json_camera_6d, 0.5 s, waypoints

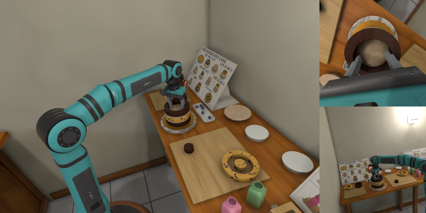R 95 -2 1021, 16 81 56, -83 -19 52, 67. Base. Camera 702, -16 -81 -56
{"arm": {"position": [0.095, -0.002, 1.021], "rotation": [-0.530, 0.552, -0.644, -0.833, -0.195, 0.519], "gripper": 0.067}, "base": [0.000, 0.000, 0.000]}

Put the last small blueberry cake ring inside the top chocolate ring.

{"arm": {"position": [0.089, -0.071, 1.059], "rotation": [-0.530, 0.553, -0.643, -0.832, -0.194, 0.519], "gripper": 0.027}, "base": [0.000, 0.000, 0.000]}
